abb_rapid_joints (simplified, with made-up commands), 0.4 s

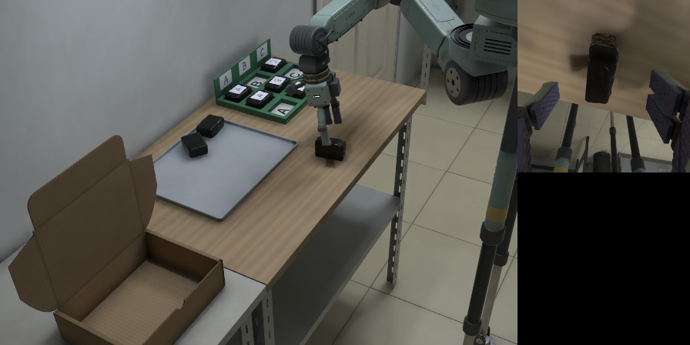R joints 45 108 -85 126 -62 89 64, 536 117 79, -20 -5 -98, 27 -96 0, 89. Torso joints 618. Base. Camera -66 1415 999, 43 -68 -59, -86 -50 -5
MoveAbsJ [45.3,107.9,-85.1,125.9,-61.9,88.5,64.1], v10, fine, tool0;
g_MoveTo 88.6;
Set_torso [618.3];
Set_base [0.0,0.0,0.0];

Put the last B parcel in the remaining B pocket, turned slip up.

MoveAbsJ [55.4,107.2,-86.6,125.6,-54.2,78.4,99.1], v150, fine, tool0;
Set_torso [617.5];
Set_base [0.0,-0.1,0.0];
